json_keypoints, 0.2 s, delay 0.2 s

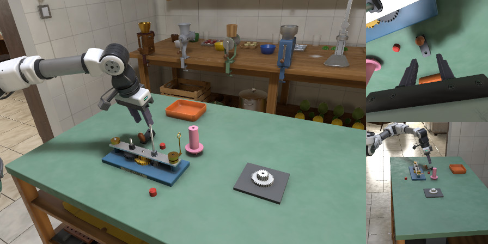R 695 -106 74, 31 -7 -95, 26 96 1, 41. Base. Camera 51 -495 458, 82 33 -47, 34 -94 -6
{"arm": {"points": [657.8, -97.7, 187.3, 686.9, -135.9, 73.2, 703.1, -77.0, 73.9]}, "base": [0.0, 0.0, 0.000]}

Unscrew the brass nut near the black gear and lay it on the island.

{"arm": {"points": [603.8, -65.6, 219.4, 586.3, -90.1, 99.3, 628.8, -46.3, 99.6]}, "base": [-0.1, 0.1, 0.000]}
